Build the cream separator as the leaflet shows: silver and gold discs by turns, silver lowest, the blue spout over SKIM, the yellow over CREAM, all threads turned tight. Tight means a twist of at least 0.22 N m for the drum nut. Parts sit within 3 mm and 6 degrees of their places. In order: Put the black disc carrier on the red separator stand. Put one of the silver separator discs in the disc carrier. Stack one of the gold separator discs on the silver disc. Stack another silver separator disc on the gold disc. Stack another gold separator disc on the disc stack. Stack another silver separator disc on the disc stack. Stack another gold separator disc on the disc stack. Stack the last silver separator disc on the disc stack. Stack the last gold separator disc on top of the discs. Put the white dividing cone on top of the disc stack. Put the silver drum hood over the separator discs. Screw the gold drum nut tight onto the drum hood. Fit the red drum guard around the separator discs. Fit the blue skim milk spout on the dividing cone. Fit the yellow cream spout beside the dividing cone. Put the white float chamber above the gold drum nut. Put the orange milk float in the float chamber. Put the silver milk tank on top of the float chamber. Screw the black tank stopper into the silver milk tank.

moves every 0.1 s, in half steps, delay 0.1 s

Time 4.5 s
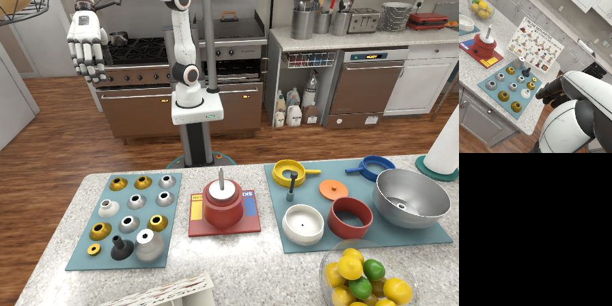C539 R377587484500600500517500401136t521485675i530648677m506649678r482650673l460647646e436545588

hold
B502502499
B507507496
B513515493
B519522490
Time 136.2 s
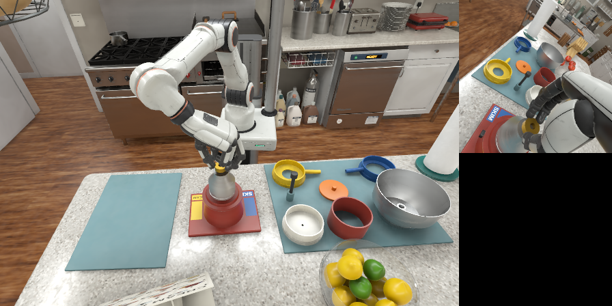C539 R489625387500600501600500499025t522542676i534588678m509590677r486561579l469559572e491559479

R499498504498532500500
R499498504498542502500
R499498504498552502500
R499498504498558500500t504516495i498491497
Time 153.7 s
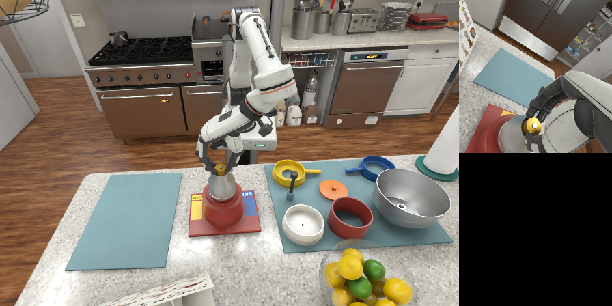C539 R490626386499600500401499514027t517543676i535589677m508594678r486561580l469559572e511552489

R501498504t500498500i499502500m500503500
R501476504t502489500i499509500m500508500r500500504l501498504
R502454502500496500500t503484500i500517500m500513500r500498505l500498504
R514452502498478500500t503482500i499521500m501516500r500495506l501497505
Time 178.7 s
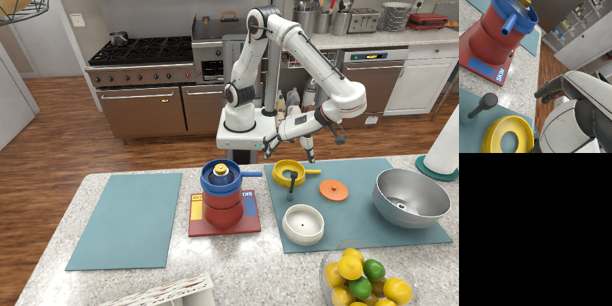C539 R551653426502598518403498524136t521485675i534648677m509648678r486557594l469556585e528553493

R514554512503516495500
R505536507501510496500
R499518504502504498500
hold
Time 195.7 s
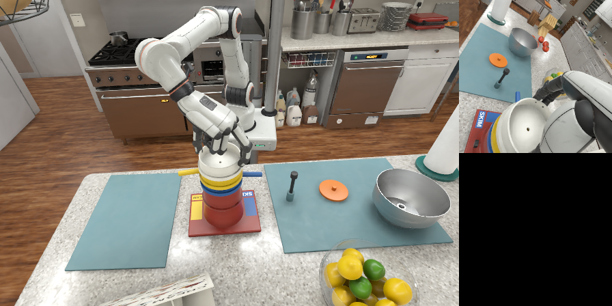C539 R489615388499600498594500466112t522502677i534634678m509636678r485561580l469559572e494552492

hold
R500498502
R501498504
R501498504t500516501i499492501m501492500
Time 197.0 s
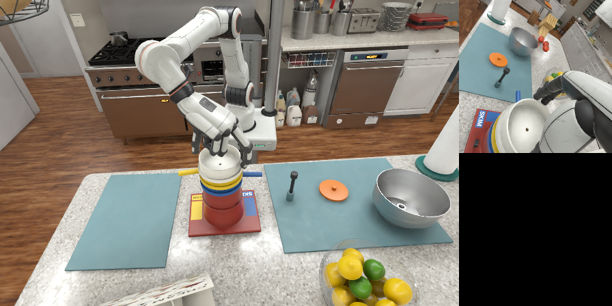C539 R489615388499600498594500466136t521488676i534645678m509646678r486559584l468558575e494552492

R500468502i499502500l502497505
R500480502r500499506l501498504
R500492502
Rr500500502l500500502
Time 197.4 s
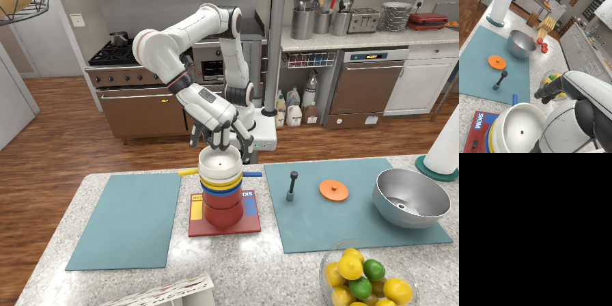C539 R489610388499600498594500466136t521486676i533647678m509648678r486557592l470554582e494552492

Rl501501502
R503496504t500505501i500498500m500498500l501501502
R519486507t500511501i500493500m500492500
R542476512t500513501i501491500m500489500l500500501
R575478517t500511500i501493499m500489500
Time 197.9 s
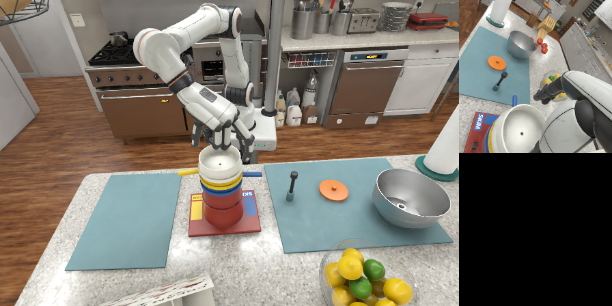C539 R491609388500600498594500466130t522492677i533641679m509645678r486557594l470555584e495551492

R600490521t500510500i500492499m500489500
R613502525t500511500i500490500m500488500
R613510525500500498500t500511500i500489500m500488500
R615518525t500510500i500489500m500488500
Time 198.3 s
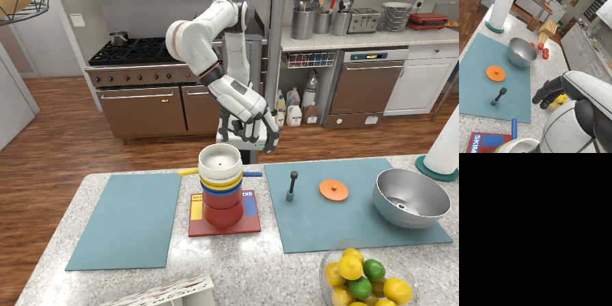C539 R511607392499600498594501466101t522507677i533629678m509629678r486557594l470555585e502548500

R613524525t500509500i500490500m500488500
R611528525499500496500t500509500i500489500m500488500
R609532524t500509500i500488500m500488500
R607540524t500509500i500488500m500487500
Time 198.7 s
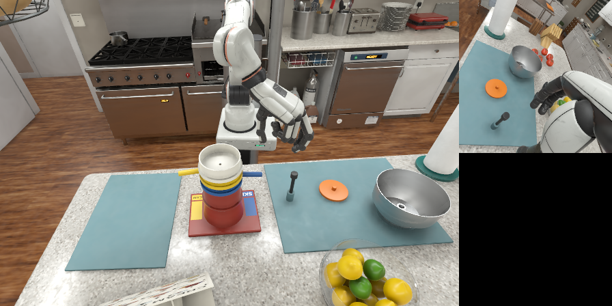C539 R536612397499600499594501466073t522519677i534614678m509613678r486557594l470555585e506546507

R607544524t500509500i500487500m500487500
R603548522t500510500i500493500m500494500
R600554521499500496500t500510500i500494500m500495500
R596562519t500506499i500495499m500495499r500500499l500500499
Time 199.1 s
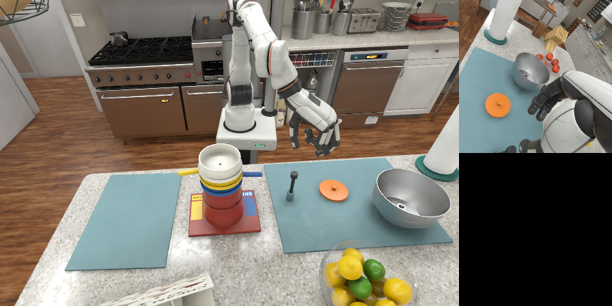C539 R560622402499600499594501466046t522531677i534599678m509598678r486557594l470555585e509546510

R590570518t500501500i500497500m500498500r501500500l501500500
R584576517t500503499i500498499m500498499r500500499
R577586516t500501500i500501500m500501500r500500501l500500501
R563596514i500501500
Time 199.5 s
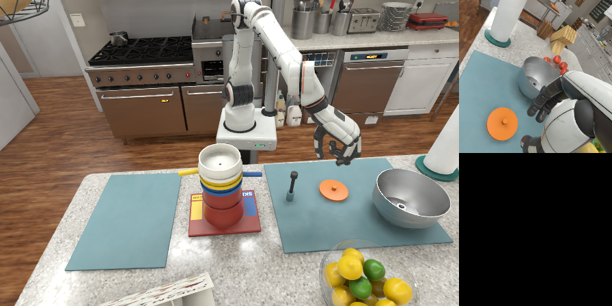C539 R581637406499600500594501466036t522537677i534594678m509594678r486557593l470555584e513547506

R547598513
R530588508
R515572504
R504548501499500496500
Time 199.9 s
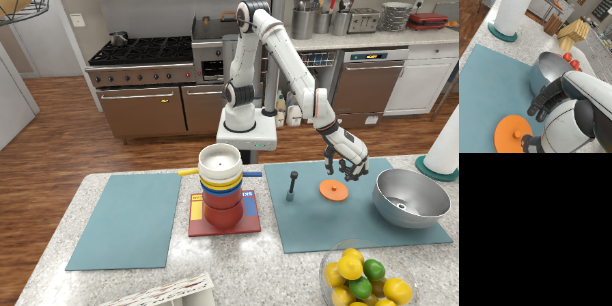C539 R593660408499600500594501466036t522538676i534595678m509595678r486557594l469555585e520550497

R498528502
R496512501
hold
hold
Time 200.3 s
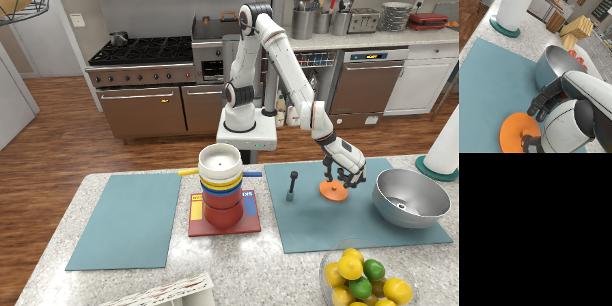C539 R593665408501600500594499466036t522538676i534595678m509595678r486557594l469555585e520550496

hold
hold
R498498502
hold
R498498500
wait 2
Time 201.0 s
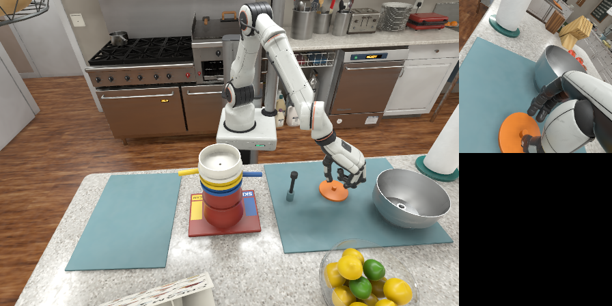C539 R593665408501600500594499466036t522538676i534595678m509595678r486557594l469555585e520550496

hold
R494512503
R494528501
R496532501
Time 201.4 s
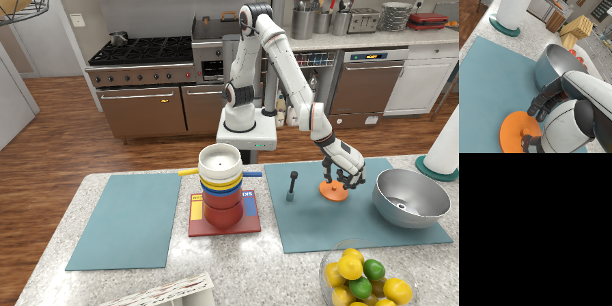C539 R592669408501600500594499466036t522538676i534595678m509595678r486557594l469555585e521551494

R496526503
R496516503
hold
hold
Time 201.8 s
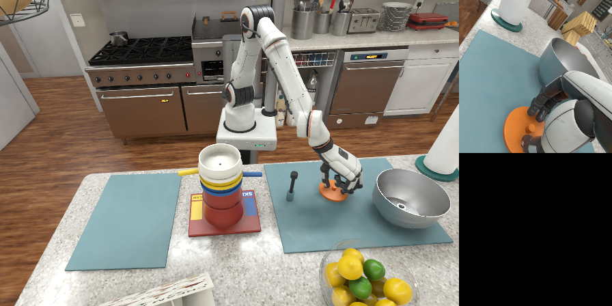C539 R592673408501600500594499466036t522538676i534595678m509595678r486557594l469555585e522552493

hold
Rt500505500i500496500m500495500
hold
Ri500495500m500495500
Rt499504500i500495500m500495500
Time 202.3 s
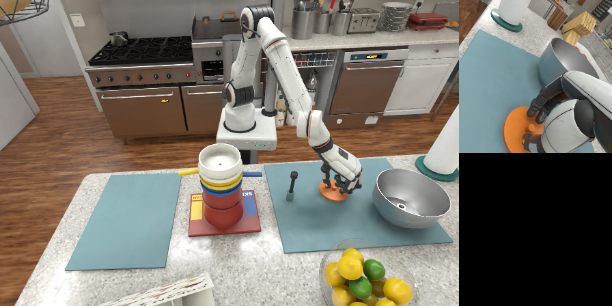C539 R592673408501600500594499466027t522542676i534591678m509590678r486557594l469555585e522552493

Ri500495500m500495500
Rt500504500i500495500m500495500
Rt500504500i500495500m500495500
Rt500504500i500495500m500495500
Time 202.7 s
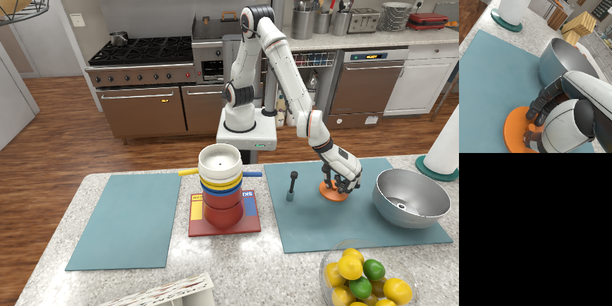C539 R592673408501600500594499466017t521546677i534585678m509584678r486557594l469555585e522552493

Rt500504500i500495500m500495500
Rt500504500i500495500m500495500
Rt500504500i500495500m500495500
Rt500499500i500494500m501500500
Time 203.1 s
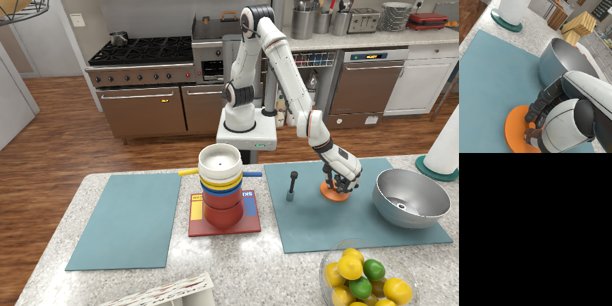C539 R592673408501600500594499466007t521550677i534579678m509578679r486557594l469555585e522552493

Rt500504499i499498499m500498499r500500499l501500499
Rt501511497i499497498m500496498r500500496l501501497
Rt501513496m499495497l501501496
Ri499496498r500500496l501501496
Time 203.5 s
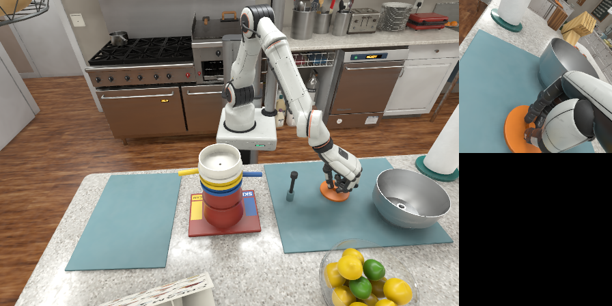C539 R592673408501600500594499466005t522551677i534578678m509578678r486557592l470556583e522552493

R498492502i499494498m500494498r500500496l501501496
R498480502r500500496
R496462501r500501496l500501497
R490444500i498494498r500501496l500501497
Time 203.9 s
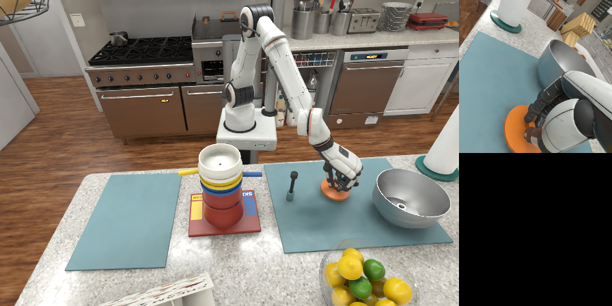C539 R592670408501600500594499466004t522552676i534578678m509577678r486557587l470557578e521551493

R477426497500502500500t501511497m499494497r499501496l500501497
R459410494500504500500t501512497r499501496l500501497
R442402489t501514496i498493498m499493497l500501497
R431406486500504502500t501515495i498492497r500502498l500501498
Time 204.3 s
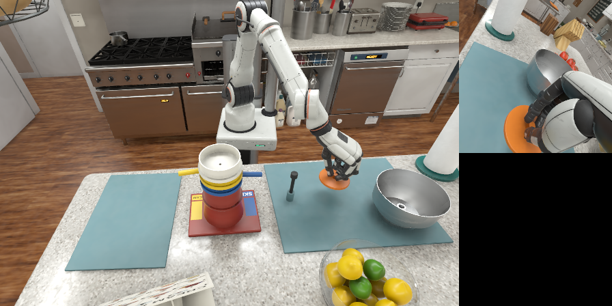C539 R586653407502600499593498464004t522552676i534578678m509577678r486558582l469559574e517548501

R423412486502504502500m500493496r500502498
R419418484502504502500
R412424481r499502499
R408428482502504502500
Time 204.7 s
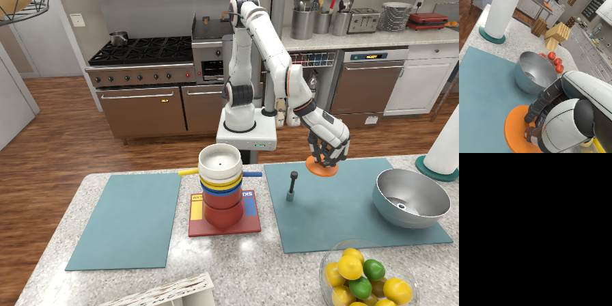C539 R569634403502600499592498461003t522553676i534578678m509577678r486560580l469560572e511546509

R406430482
R404434481502504502500
R402436479
R402440481503504504500
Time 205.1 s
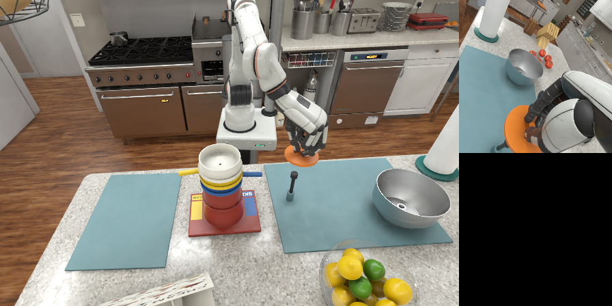C539 R546617398502600499591498459003t522553676i534578678m509577678r485561580l469560572e507546511

R400444481503504504500
R396448480502504502500
R393452478502504502500
R391454476500504502500
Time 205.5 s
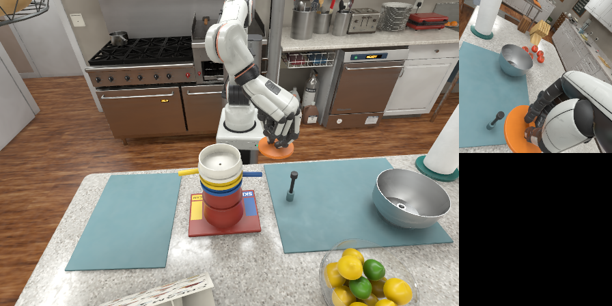C539 R524606393502600499590498456003t522553676i534578678m509577678r485561580l469560572e505547506

R391462478500506502500
R389470479502506502500
R393482478502504502500
R404502481502504502500
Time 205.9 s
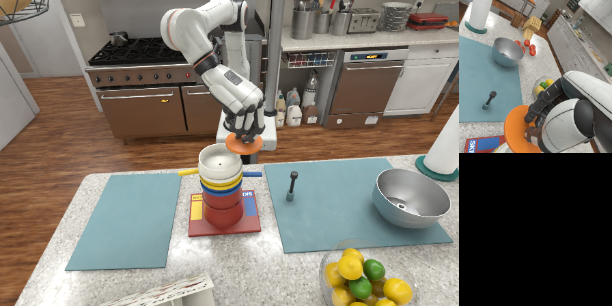C539 R503599389502600499588498452003t522553676i534578678m509577678r485561580l469560572e500548500

R427518487501504504500
R458526492500504502500
R486522498500502502500
R498512502
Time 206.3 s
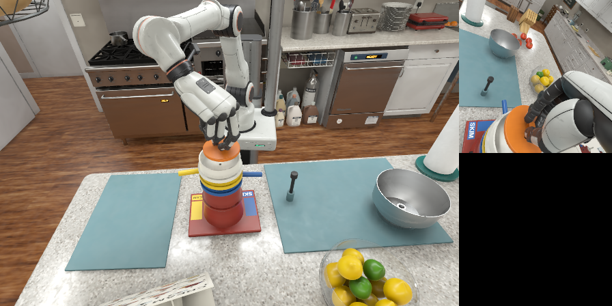C539 R490604386502600500587498450003t522553676i534578678m509577678r485561580l469560572e495551494

hold
hold
hold
R492512503
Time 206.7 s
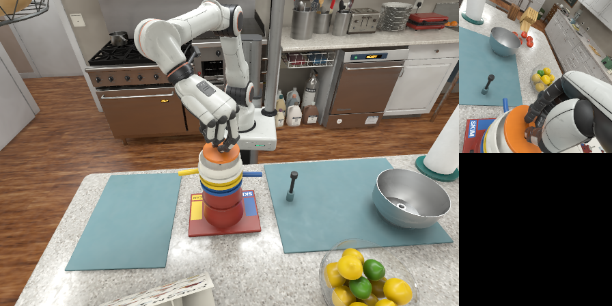C539 R490604386501600500587499450003t522553676i534578678m509577678r485561580l469560572e495551494

R489528506500500498500
R491540505
R497544505
R501536504
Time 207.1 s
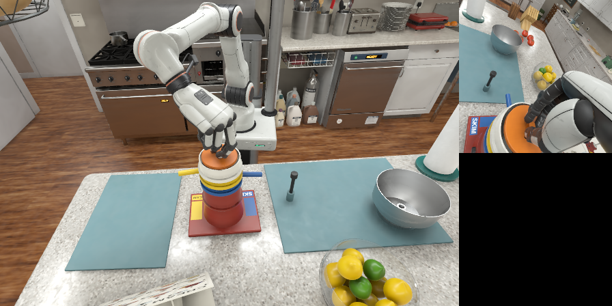C539 R488611387502600500587498450003t522553676i534578678m509577678r485561580l469560572e495551494

R500524502498500500500
hold
hold
R501498504
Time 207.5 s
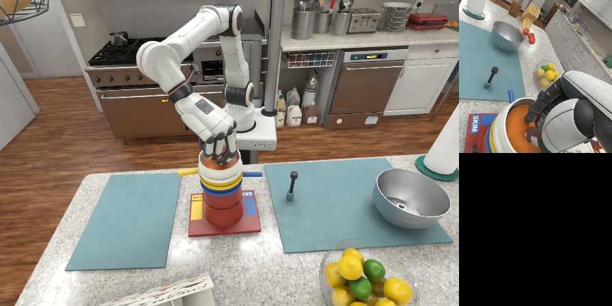C539 R488616387502600499587498450003t522553676i534578678m509577678r485561580l469560572e495551495

hold
Rt501511497i499494498m500495498
R500500502t500504499i500498499m500498499
Rt500499500i500501500m500501500
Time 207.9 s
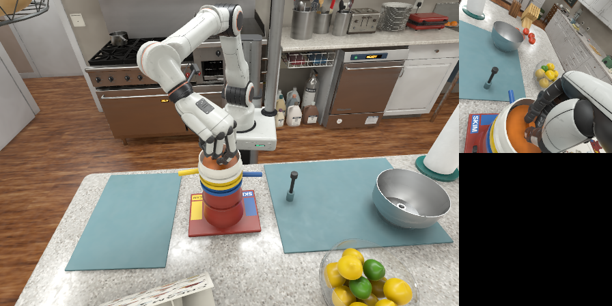C539 R489616387502600499587498450004t522552676i534578678m509577678r485561580l469560572e495551495

R498502502t500499500i499502500m500501500
Rt500498500i499502500m500502500
Rt500498500i500502500m500503500
R500498502t500494500i500506500m500508500r500499502l500499502
R500488502t499493500i500506500m500509500r500500505l500500504
R500478502i500504500m500505500r500499506l500499505
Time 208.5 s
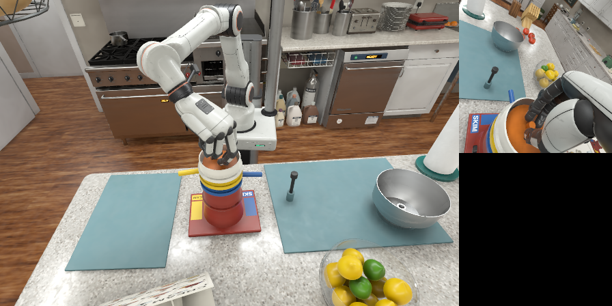C539 R488616387502600499587498450012t522549676i534583678m509582678r485561580l469559573e495551495

R500470502t500500501m500501500r500499504l501497508
R500470502t500502500m500499500r501496506l502496505
R501480504r500497505l501498504
Rr500498505l501500503
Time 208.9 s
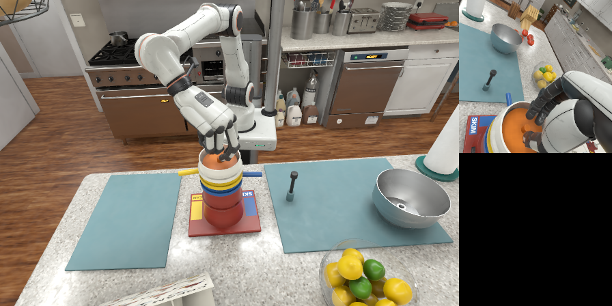C539 R489611387502600499587498450020t521545677i534587678m509587678r486558588l469556581e495551495

Rr500500503
Rr500500503
hold
hold
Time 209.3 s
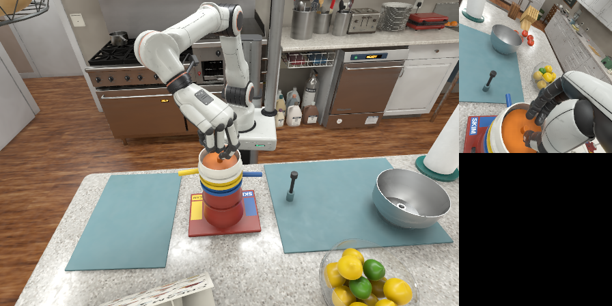C539 R489610387502600499587498450019t521546676i534587678m509586678r486557594l470556584e495551495

R520486511t500494500i500506500m500506500
R544478520t500488500i500512500m500512500
R575480529t500488500i500512500m500512500
R598490533
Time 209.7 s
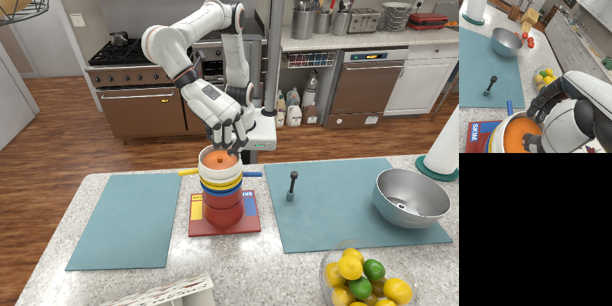C539 R495607389502600499587498450036t521538676i534595678m509595678r486557594l470556584e497549498

R609498536
R612502531
R613506527
R613508523
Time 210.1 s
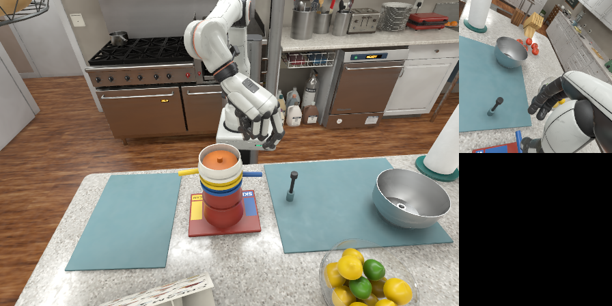C539 R519607396501600500587499450045t521533676i534600678m509600678r486557594l470556584e504546509

R614510519
R614514515
R615516510
R614516506
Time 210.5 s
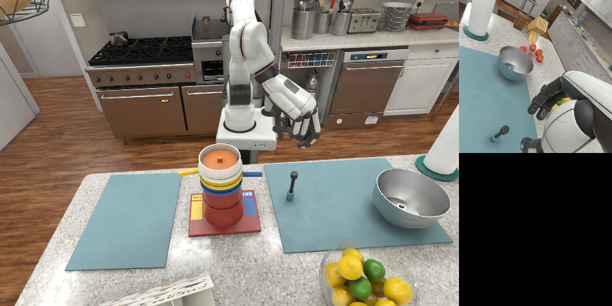C539 R545611399501600500587499450045t521533676i534600678m509600678r486557594l470556584e507545515

R614518503
R613520499
R613520495
R612522493
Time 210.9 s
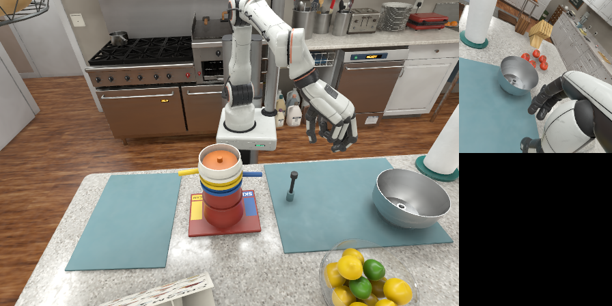C539 R574616399500600500587500450045t521533676i534600678m509600678r486557594l470556584e511546510

R612526489
R609528485
R610528481
R608530479498500498500
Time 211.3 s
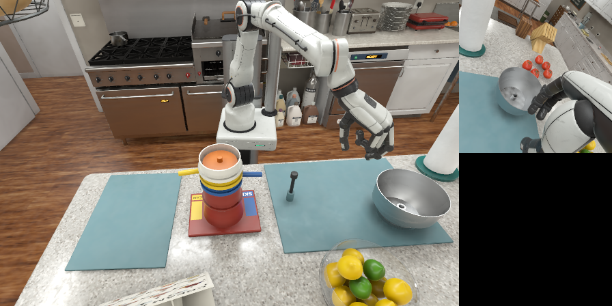C539 R599622396500600500587500450045t521533676i534600678m509600678r486557594l470556584e520549499

R605534475
R605536472
R602540468
R596546465
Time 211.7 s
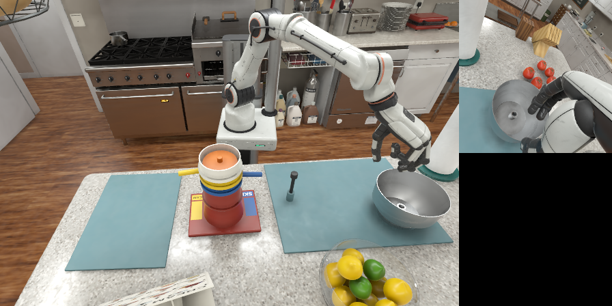C539 R620629391499600501587501450045t521533676i534600678m509600678r486557594l470556584e529555490

R586552464
R570554469
R542546481
R519534489
